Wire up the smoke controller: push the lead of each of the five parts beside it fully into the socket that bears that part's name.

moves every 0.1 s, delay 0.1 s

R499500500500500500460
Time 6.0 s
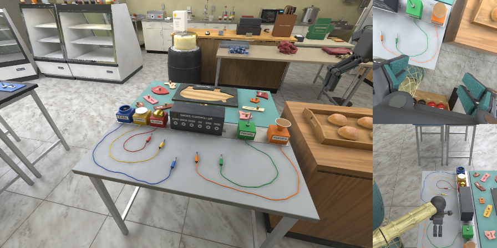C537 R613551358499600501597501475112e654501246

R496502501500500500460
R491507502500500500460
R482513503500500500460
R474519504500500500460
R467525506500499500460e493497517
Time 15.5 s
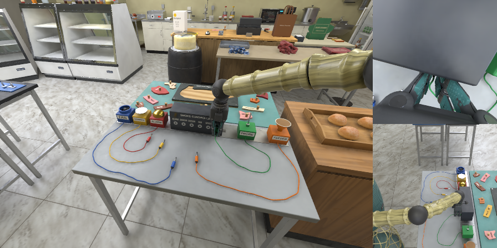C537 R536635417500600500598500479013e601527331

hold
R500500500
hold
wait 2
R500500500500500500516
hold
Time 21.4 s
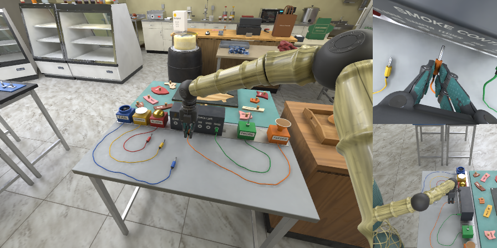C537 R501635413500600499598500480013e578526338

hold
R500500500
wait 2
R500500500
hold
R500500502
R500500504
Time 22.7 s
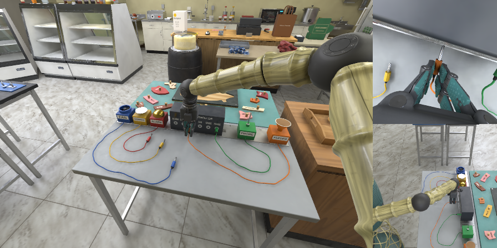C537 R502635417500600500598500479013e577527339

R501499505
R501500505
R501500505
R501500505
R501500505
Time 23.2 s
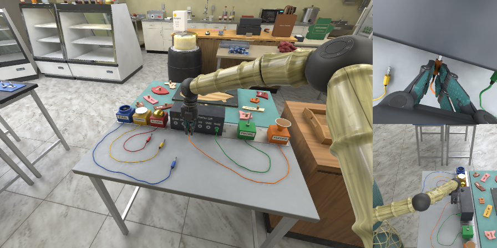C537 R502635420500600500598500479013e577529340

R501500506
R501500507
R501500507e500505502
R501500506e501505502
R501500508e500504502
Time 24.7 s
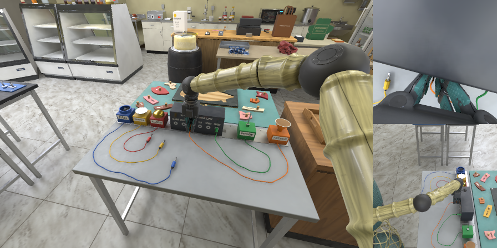C537 R503635425500600499598500479013e575533342

hold
hold
R500500500500500500516
hold
hold
hold
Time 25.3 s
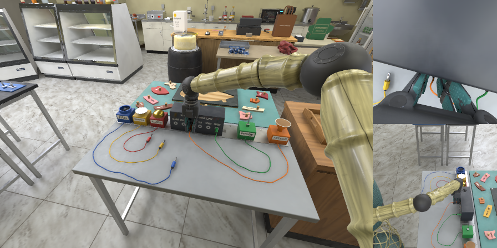C537 R503636424500600500598500479029e576532341

R499495498
R498487497
R493482494e499490496
R486481489e497488495
R477483484e491486496
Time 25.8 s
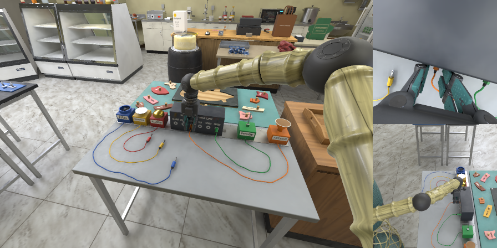C537 R502631423500600500598500479030e576529340

R467489480e484487497
R460496476e478490499
R456500474e476493500
R457505474e474496501
R460512476e474499502
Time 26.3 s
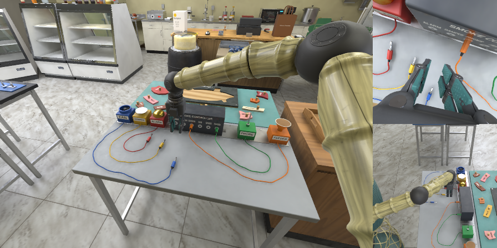C537 R486626413500600500598500479030e566522339

R467517480e477504504
R475520485e482507505
R484519490e488508504
R490514494e492507503
R494508496e496504502
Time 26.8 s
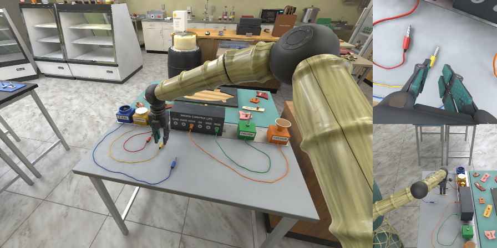C537 R468634402500600500598500479030e555524340

R497503498e498502501
R499501499e500501500
hold
hold
R499507501500502500500
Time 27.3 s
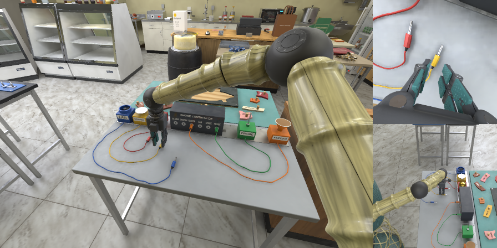C537 R466637401500600500598500479030e553525341

R498514502500505500500
R497519502500507500500
R498519501501507500500
R499515500e497507503
R500509500500501500500e499507503
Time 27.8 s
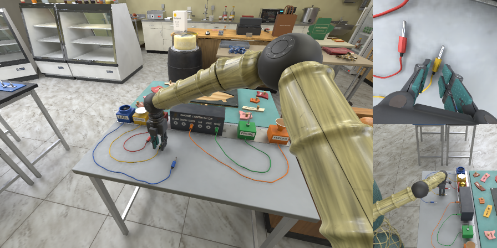C537 R465645402500600500595500470030e550528342

R500505500e499504502
R500502500e499502501
R500503500e500502501
Re500502501
hold
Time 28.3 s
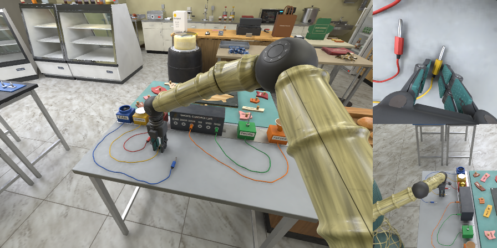C537 R465647402500600500595500469029e550530343

hold
R500502500500500500490
R500502500500500500490
R500502500500500500490
R500502500500500500480
hold
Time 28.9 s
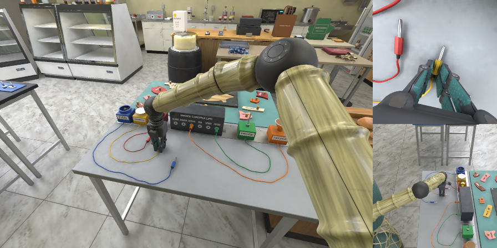C537 R464647402500600500595500469019e550530343

hold
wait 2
R502496501
R504490502
R506481504
R509475505500499500500e511491496
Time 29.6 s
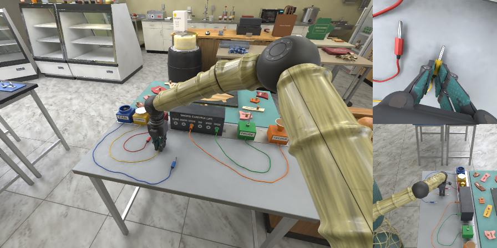C537 R465646402500600500595500469013e551529342

R516473508499498499500e517491495
R525474510499498500500e522490495
R533481513500497500500e527493496
R537491514500497500500
R534500515500497500500
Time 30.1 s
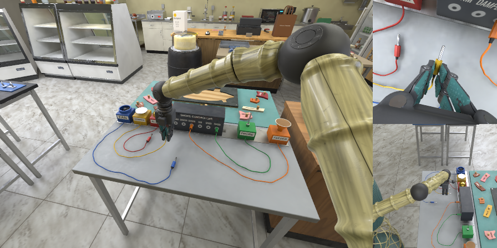C537 R475633406500600500596500472013e561523340

R527505515500497500500
R517506514500497499500
R510505512500497499500
R505505509e503509503
R502504506501499500500
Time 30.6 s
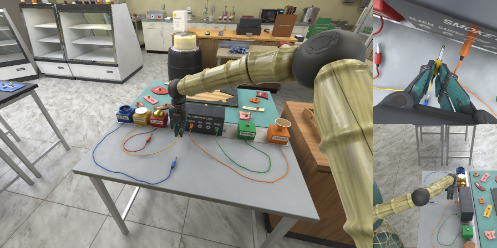C537 R490634415500600499598500478013e568527340

hold
R500500501
hold
hold
hold
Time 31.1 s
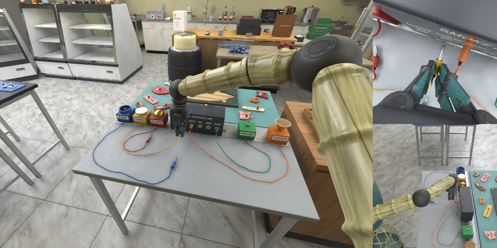C537 R490635416500600500598500479013e569529341

R499499502
R499499504
R500500505
R501500506
R501499505
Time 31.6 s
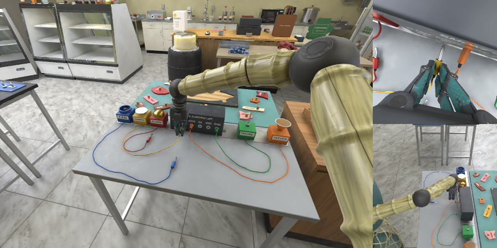C537 R490635418500600500598500479013e568529341

R501500505
R501500505
R501500505
R501500505
R500500504
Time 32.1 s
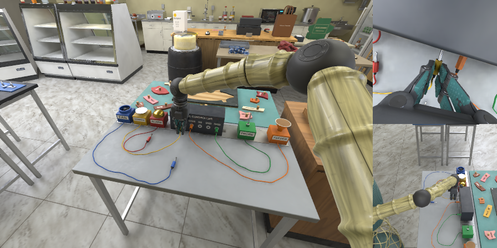C537 R491635421500600500598500479013e567531342

R500499504
R501499505
R501500507
R501500507
R501500506
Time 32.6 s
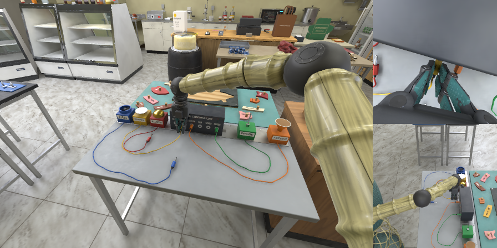C537 R492635423500600500598500479013e567532343

R501500507
R501500508
R502500509
R502500511e502507502
R502500512e501507502
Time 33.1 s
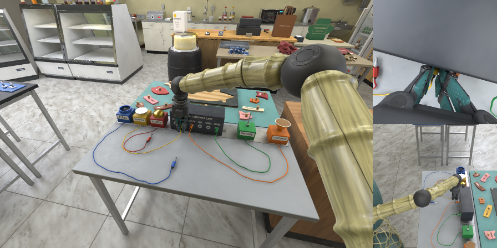C537 R492635425500600499598499478013e566533344

R502500512
R502500511
hold
hold
R500500504
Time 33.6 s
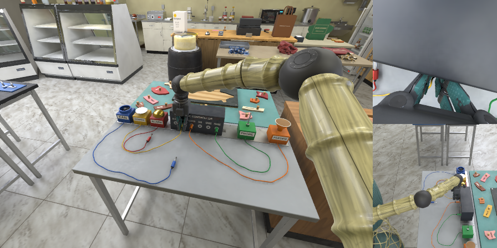C537 R492635428500600499598499479013e566535345

R500500500
R499500499
hold
hold
R500499499500500500516
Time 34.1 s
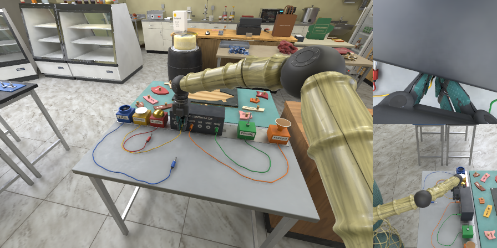C537 R492635427500600500598500479013e566534343

hold
hold
hold
R499496500
R497488498
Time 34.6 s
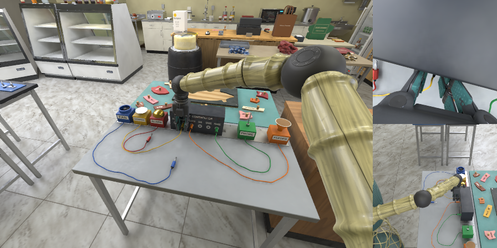C537 R492635427500600500598500479030e566534343

R492481495
R484478492e494489497
R472483489e486493499
R461492487
R452497485
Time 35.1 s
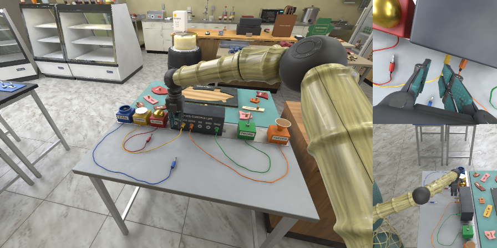C537 R483626423500600500598500479030e563529342

R448499484e466501501
R449505484e466506502
R453512485e467509503
R461517488e471511503
R470521490
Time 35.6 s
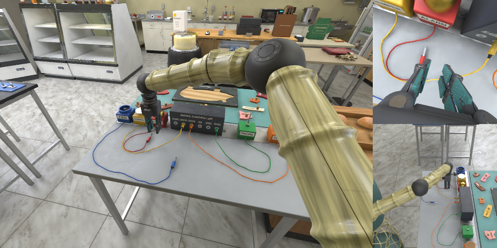C537 R456629414501600500598499479030e544530343

R481519494500499501500
R489514496
R494508498
R497504499
hold
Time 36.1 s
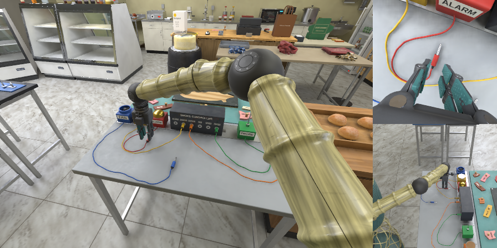C537 R448637412500600500598500480030e536535344

R500500500
hold
hold
R499507501500501500500
R499514502500503500500
R499519503500503500500
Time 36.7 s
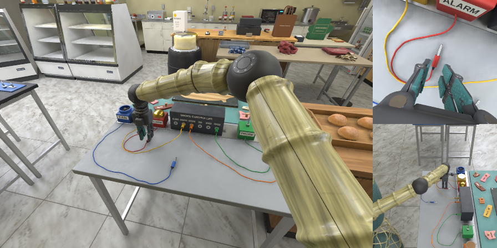C537 R447639412500600500598500478030e535536344

R499519502500502500500e498514504
R499515501500502500500
R500509500
R500505499
hold
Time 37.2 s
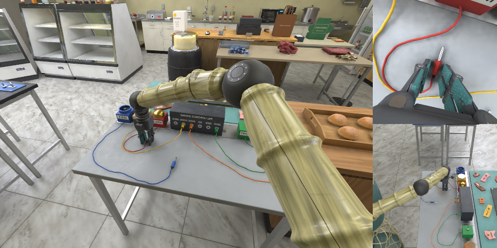C537 R447647413500600500597500475030e533542345

R500502500
hold
hold
R500502500500500500471
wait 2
R500502500
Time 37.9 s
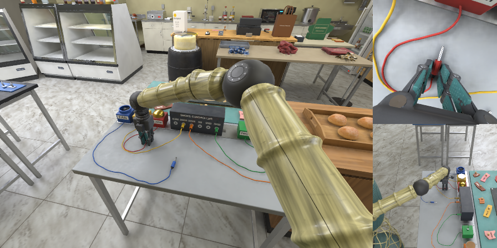C537 R447647413500600500597500475014e533542346

hold
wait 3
R502496500
R505489501
R509480502
R514473502
